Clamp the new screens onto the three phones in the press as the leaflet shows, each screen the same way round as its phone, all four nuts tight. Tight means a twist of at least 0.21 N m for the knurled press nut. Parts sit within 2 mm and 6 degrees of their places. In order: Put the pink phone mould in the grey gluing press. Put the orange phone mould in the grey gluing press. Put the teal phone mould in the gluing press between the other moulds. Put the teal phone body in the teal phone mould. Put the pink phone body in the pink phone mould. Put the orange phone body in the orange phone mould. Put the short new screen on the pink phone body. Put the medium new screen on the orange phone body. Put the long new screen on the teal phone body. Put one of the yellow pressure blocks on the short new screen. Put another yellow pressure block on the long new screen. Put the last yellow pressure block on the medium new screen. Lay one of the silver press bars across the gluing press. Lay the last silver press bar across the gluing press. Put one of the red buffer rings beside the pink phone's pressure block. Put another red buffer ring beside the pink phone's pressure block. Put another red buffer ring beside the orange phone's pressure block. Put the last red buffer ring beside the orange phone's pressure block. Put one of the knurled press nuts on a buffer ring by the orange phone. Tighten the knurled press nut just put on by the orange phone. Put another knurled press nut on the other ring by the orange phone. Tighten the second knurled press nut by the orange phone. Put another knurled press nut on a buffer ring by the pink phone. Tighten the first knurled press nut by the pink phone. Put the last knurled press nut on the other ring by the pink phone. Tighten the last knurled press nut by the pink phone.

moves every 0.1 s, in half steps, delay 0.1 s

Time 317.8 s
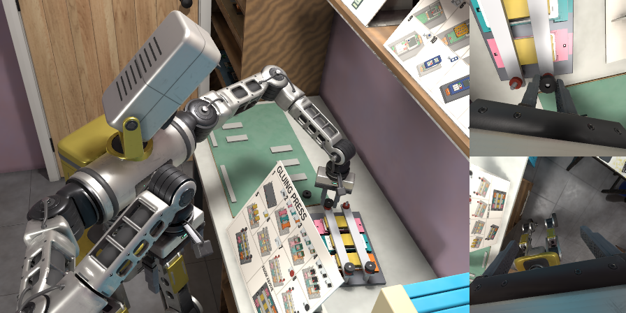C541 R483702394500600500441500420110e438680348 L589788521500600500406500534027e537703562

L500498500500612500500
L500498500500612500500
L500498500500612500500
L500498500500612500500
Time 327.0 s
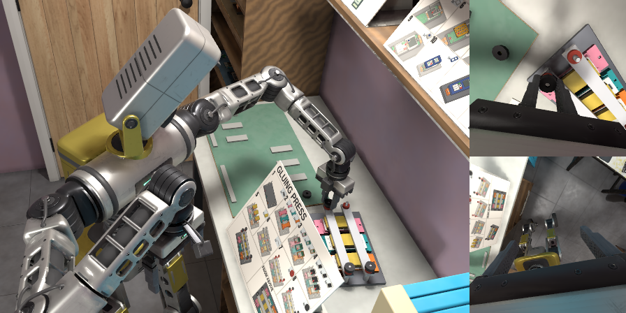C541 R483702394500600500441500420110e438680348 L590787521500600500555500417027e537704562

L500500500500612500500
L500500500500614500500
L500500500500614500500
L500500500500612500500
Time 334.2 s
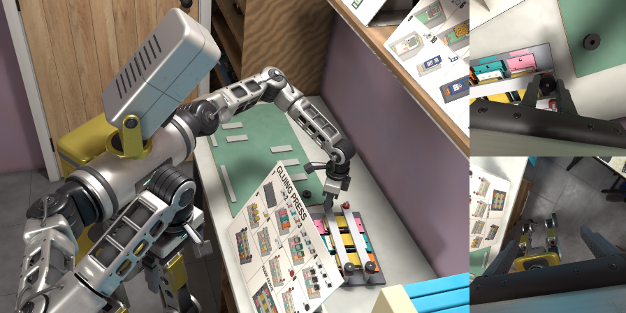C541 R483702394500600500441500420110e438679348 L589788521500600500540500592029e537705562

L500500500500400500500
L500500500500392500500
L500500500500390500500
L500500500500390500500
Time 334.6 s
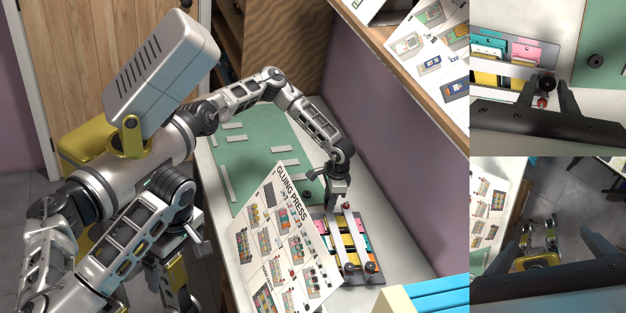C541 R483702394500600500441500420110e438679348 L589787521500600499482501598036e536705562

L501500498500390500500
L501500498500392500500
L500500500500392500500
L499500502500390500500
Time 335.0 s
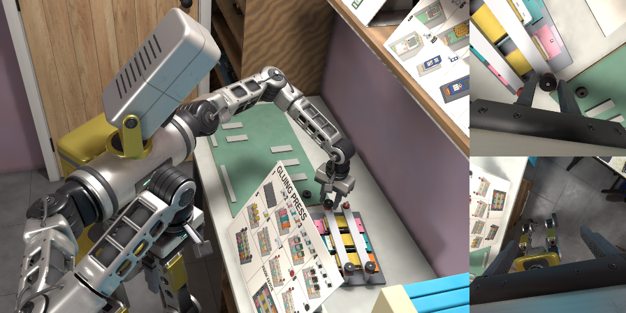C541 R483702394500600500441500420110e438679348 L590787521500600500416500555036e537705562

L500500500500390500500
L500500500500406500488e504494499
L500500500500482500500
L500498500500562500500
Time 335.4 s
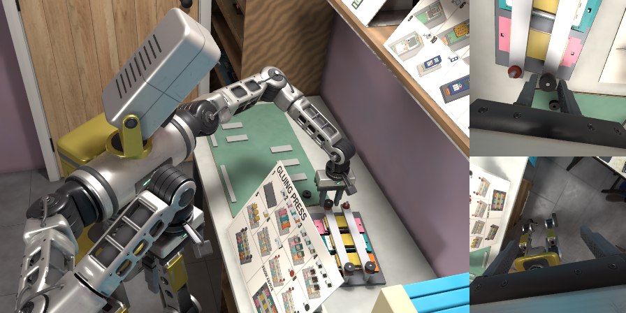C541 R483702394500600500441500420110e438679348 L589787521500600500402500481031e537704562

L500500500500602500500
L500498500500610500500
L500498500500610500500
L500498500500608500500
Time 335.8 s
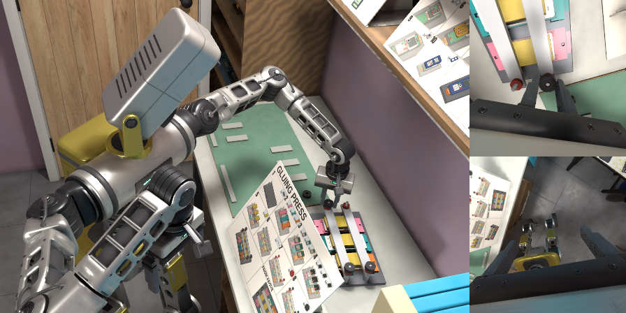C541 R483702394500600500441500420110e438679348 L589787521500600500408500540028e537704562

L500498500500608500500
L500498500500610500500
L500498500500610500500
L500498500500608500500
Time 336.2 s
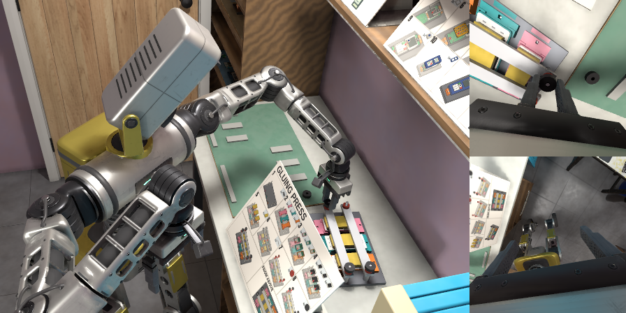C541 R483702394500600500441500420110e438679348 L589788521500600500466500594028e537704562

L500498500500608500500
L500498500500602500500
L500498500500564500500
L500498500500524500500
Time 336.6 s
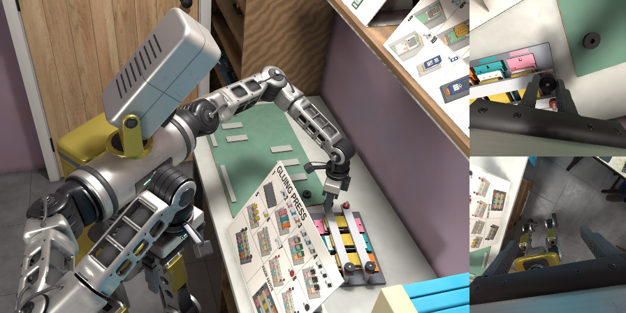C541 R483702394500600500441500420110e438679348 L589788521500600500542500591028e537704562

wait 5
L500496500
hold
hold
L500496500500458500510
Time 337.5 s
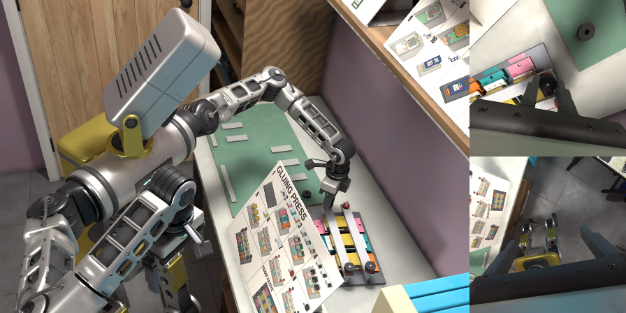C541 R483702394500600500441500420110e438679348 L589788521500600500552500586028e537704562

L500496500500416500507
L500496500500400500500
L498500499500400500500
L500502500500398500500
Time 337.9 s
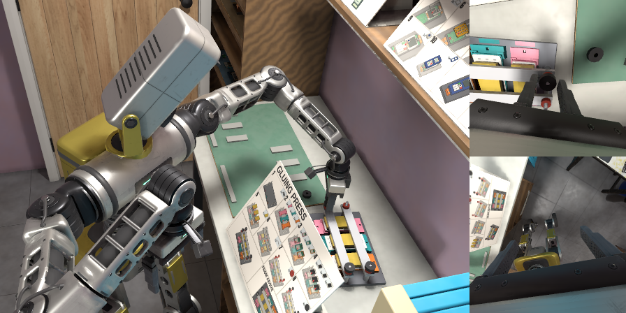C541 R483702394500600500441501420110e438679348 L590787521500600500496500600035e537704562

L500500500500398500500
L500500500500398500500
L500500500500400500500
L500502500500400500500
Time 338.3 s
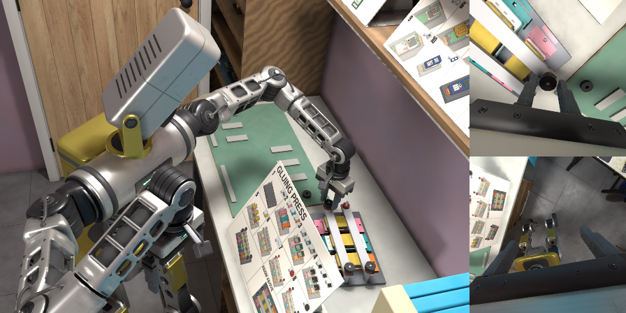C541 R483702394500600500441500420110e438679348 L590787521500600500429500570035e537704562

L498500499500398500500
L498500499500398500500
L500500500500398500500
L500500500500398500500
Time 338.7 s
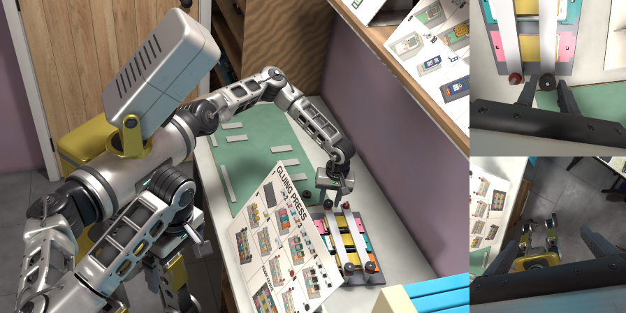C541 R483702394500600500441501420110e438679348 L589787521500600500400500502035e537705562

L500500500500400500500
L500500500500400500500
L500500500500398500500
L500500500501398498500
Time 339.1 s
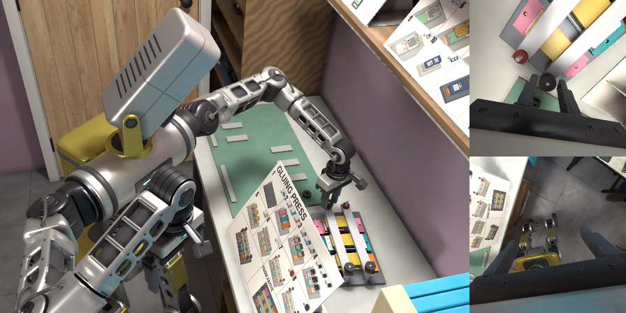C541 R483702394500600500441501420110e438679348 L589787521500600500426500433035e537705562

L500500500501400498500
L500500500500400500500
L500500500500406500500
L500500500500440500500
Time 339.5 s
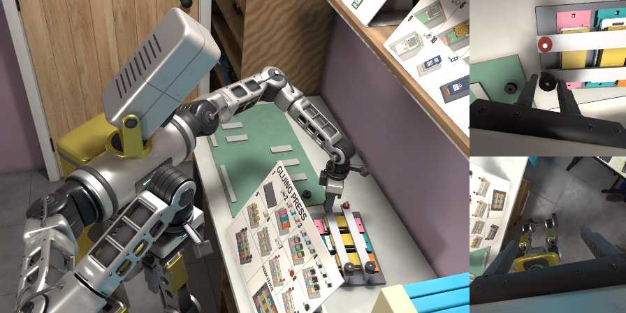C541 R483702394500600500441500420110e438679348 L589787521500600500491500400035e537705562

L500500500500478500500
hold
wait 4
L500502500
hold
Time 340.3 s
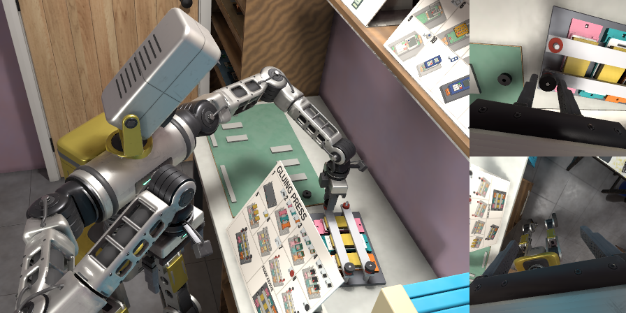C541 R483702394500600500441500420110e438679348 L589787521500600500508500400035e537705562

hold
hold
L500500500500500500486
hold
hold
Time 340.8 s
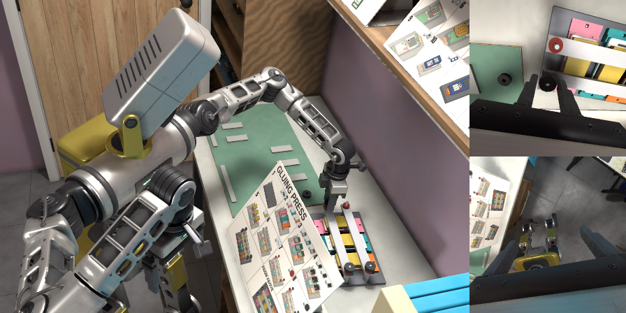C541 R483702394500600500441500420110e438679348 L590787521500600500508500400029e537705562

hold
L500500500500514500491
L500500500500542500500
L500500500500562500500
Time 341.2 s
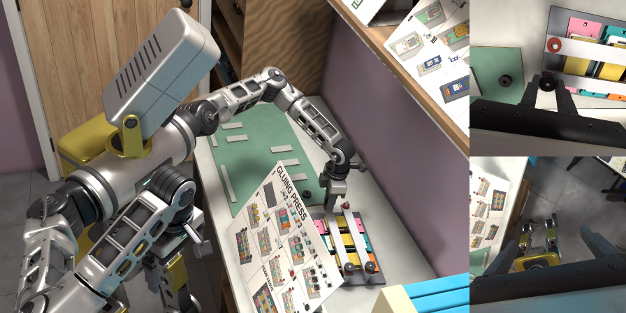C541 R483702394500600500441500420110e438679348 L590787521500600500500500400029e537705562

L500500500500568500500
L500500500500570500500
L500500500500570500500
L500500500500570500500
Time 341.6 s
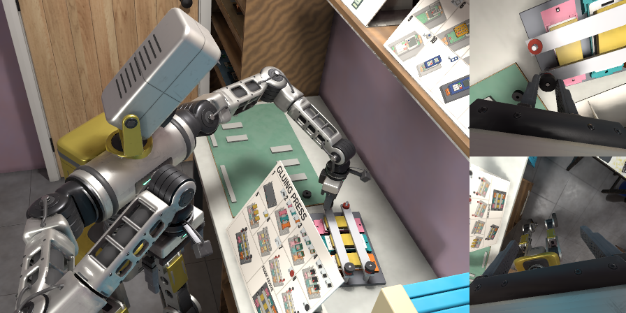C541 R483702394500600500441500420110e438679348 L589787521500600500452500413029e537705562

L500500500500570500500
L500500500500560500500
L500500500500542500500
L500500500500528500500
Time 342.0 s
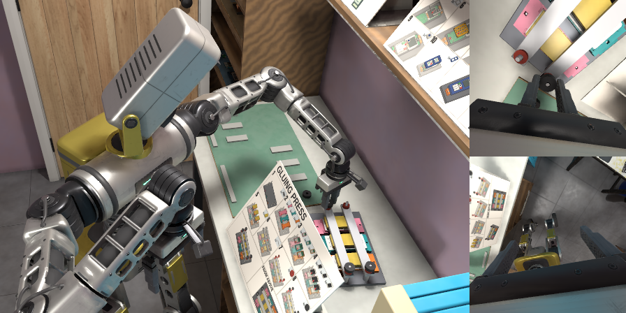C541 R483702394500600500441500420110e438679348 L589787521500600500418500443028e537705562

L500500500500522500500
L500500500500522500504
L500500500500524500500
L500500500500524500500
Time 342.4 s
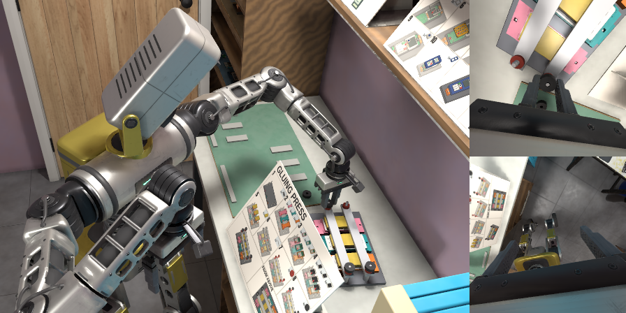C541 R483702394500600500441500420110e438679348 L589787521500600500409500458027e537705562

L500500500500496500500
hold
hold
hold
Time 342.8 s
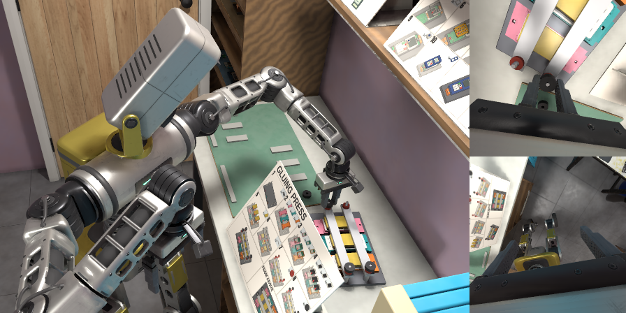C541 R483702394500600500441500420110e438679348 L589787521500600500409500459027e537705562

hold
L500500500500520500500
L500500500500540500500
L500500500500552500500
L500500500500552500500
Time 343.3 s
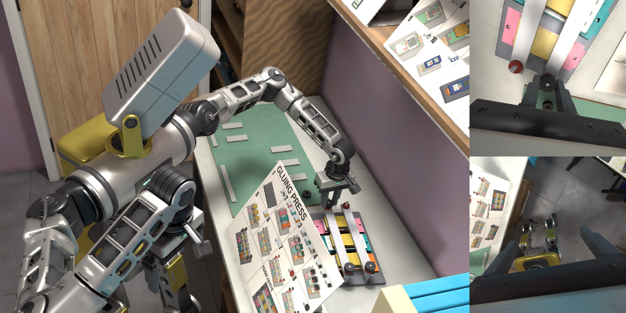C541 R483702394500600500441500420110e438679348 L589787521500600500403500475027e537705562

L500500500500534500500
hold
hold
L500500500500502500510
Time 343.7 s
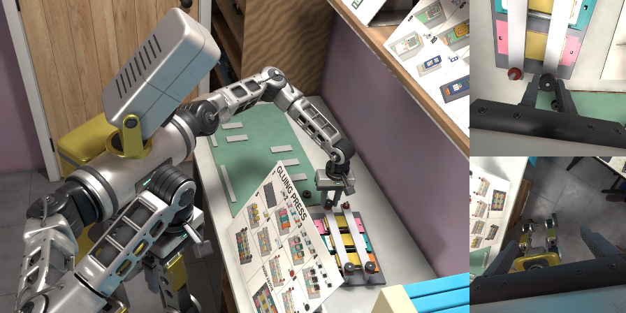C541 R483702394500600500441500420110e438679348 L589787521500600500400500494028e537705562

L500500500500502500509
hold
hold
L500496500
L500482500500498500500
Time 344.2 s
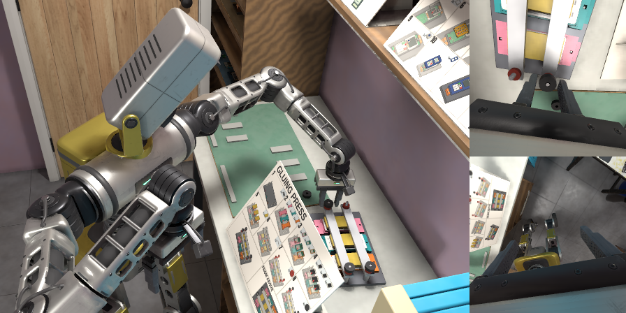C541 R483702394500600500441500420110e438679348 L589787521500600500400500495037e537705562

L499466502500490500500
L491462514500464500500
L485468527500440500500
L476480540500428500500
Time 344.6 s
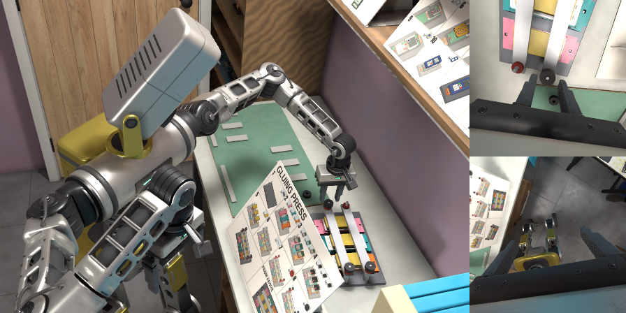C541 R483703394500600500441500420110e438679348 L589782522500600500401500483037e535701564

L470490551500426500500
L468498557500428500500
L466504558499428502500
L470516553500426500500
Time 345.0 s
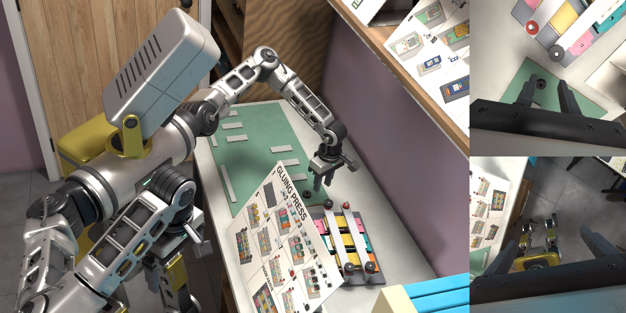C541 R483702394500600500441500420110e438679348 L583779533501600500424501435037e530690568

L475526544500426500500
L484532530500428500500
L489536522500428500500
L492538510500428500500
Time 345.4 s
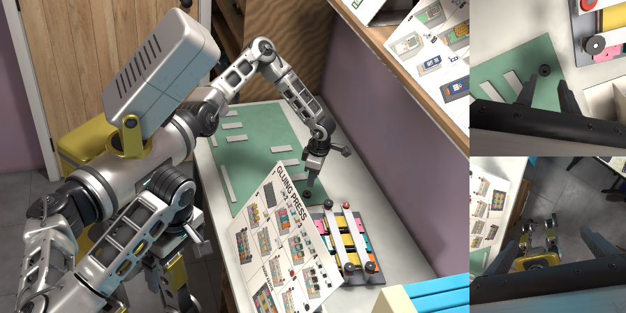C541 R483702394500600500441501420110e438679348 L578784542500600500470500405037e527684568

L496534505500430500500
L499528504500444500500
L499524502500464500500
L500516500500482500500
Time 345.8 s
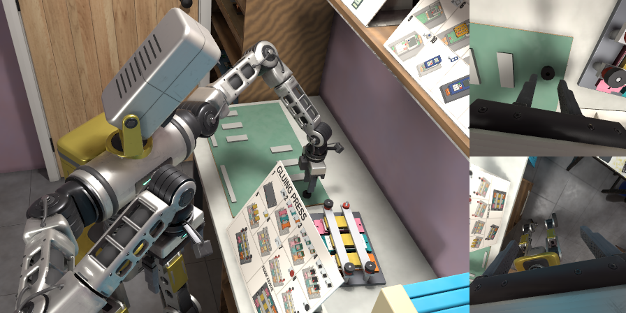C541 R483702394500600500441501420110e438679348 L577791544500600500518500402037e529687568

hold
L500500500
hold
Re503508503 L500502500
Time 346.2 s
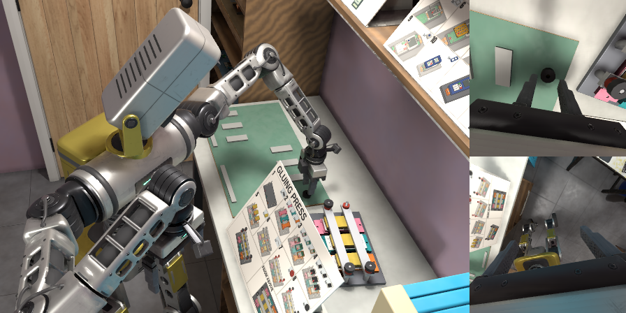C541 R483702394500600500441501420110e438679348 L577793544500600500526500404037e529689567

L500512500
L501524498
L500530500
L500534500
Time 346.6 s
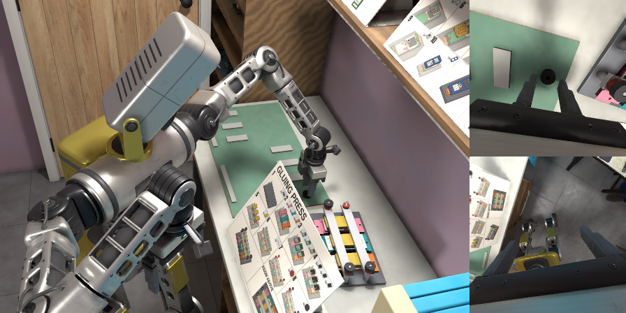C541 R483702394500600500440501420110e438680348 L577795544500600500526500403037e530691567

L500528500
L500520500
hold
hold
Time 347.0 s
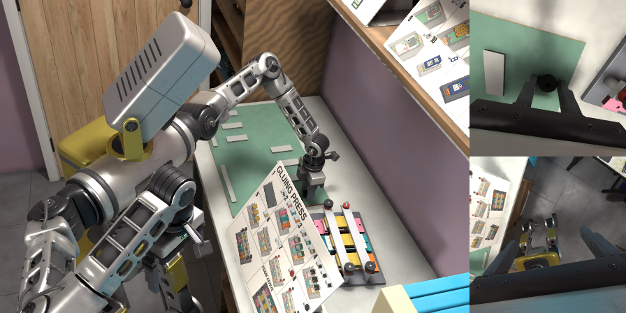C541 R483702394500600500441501420110e438680348 L577801544500600500526500403037e531695567

hold
L500500500500500500481
hold
hold
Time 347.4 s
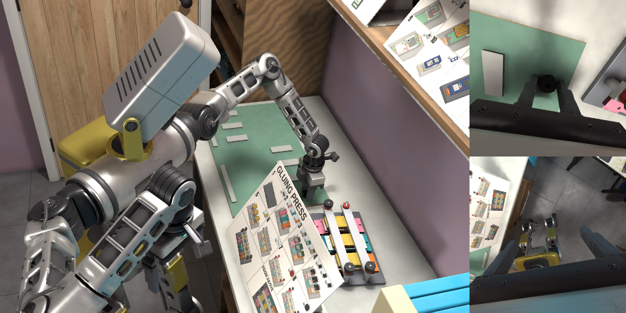C541 R483702394500600500441501420110e438680348 L577802544500600500526500403029e531695567

hold
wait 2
L500482500
L500460500
L503436499
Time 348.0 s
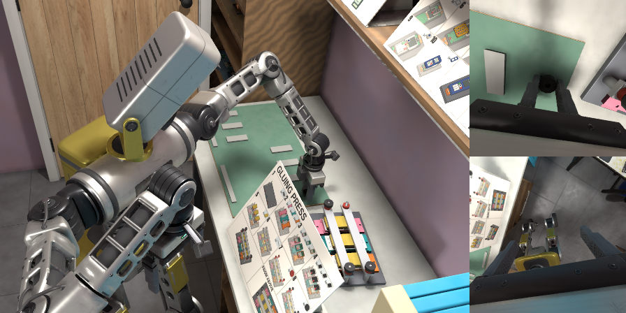C541 R483702394500600500441500420110e438680348 L577799544500600500526500403029e531694567

L508422496
L525418483
L542426468
L562448453
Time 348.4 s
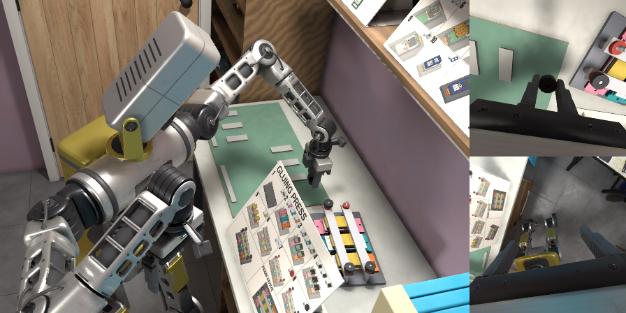C541 R483702394500600500441500420110e438680348 L580783541500600500526500403029e527686568

L573474444
L576494443
L573504444
L560512453
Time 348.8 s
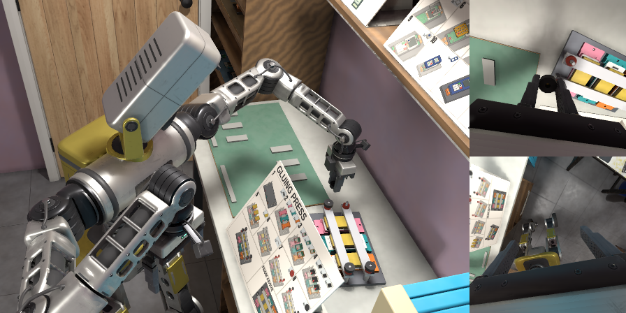C541 R483702394500600500441500420110e438680348 L595778530500600500526500403029e534700565

L548520463501502498500
L530526478
L511528491
L503518499
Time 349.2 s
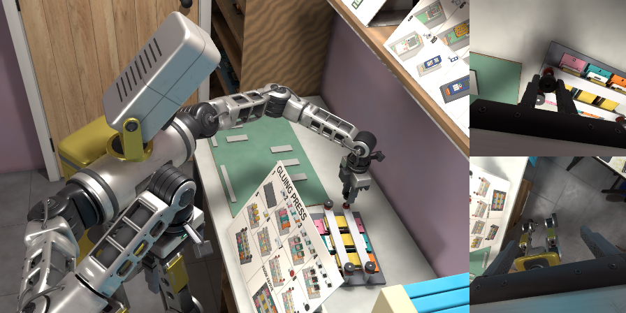C541 R483702394500600500441501420110e438680348 L604782523500600500525500403029e541715556

L500506500500500500500
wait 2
L500500500
L501502498
L501506498
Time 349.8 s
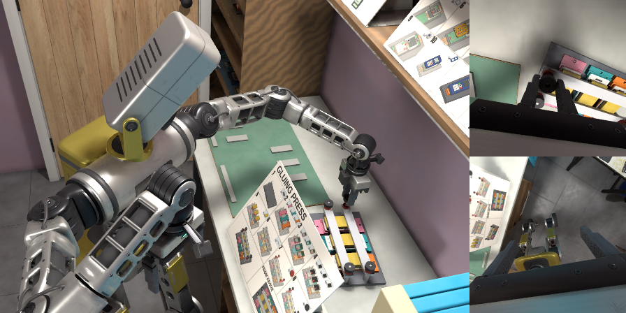C541 R483702394500600500441501420110e438680348 L604784523500600500525500403029e541716555

L500508500
L499506502
L500506500
hold
